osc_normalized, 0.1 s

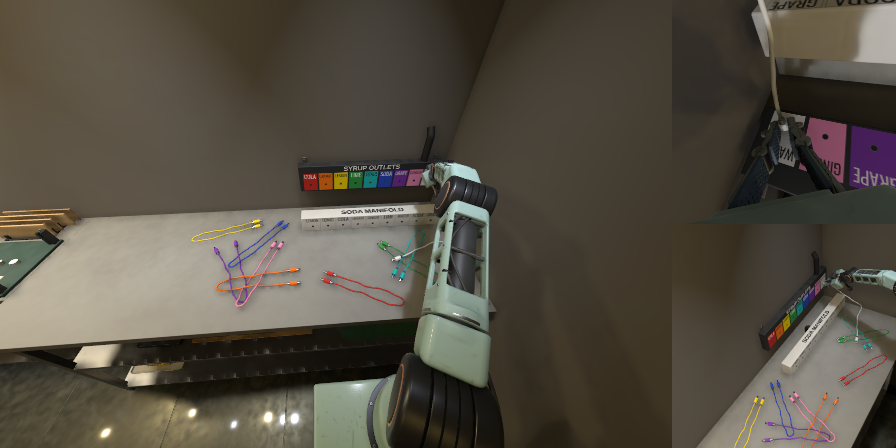R 854 -367 182, 71 -31 -63, -3 88 -47, 14. Base. Head -4 44. Camera -1 130 757, 72 -5 -69, -7 -100 0

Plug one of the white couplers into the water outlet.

[0.023, 0.001, 0.004, -0.004, -0.004, 0.009, 1.00, 0.000, 0.000, 0.000, 0.000, 0.000]
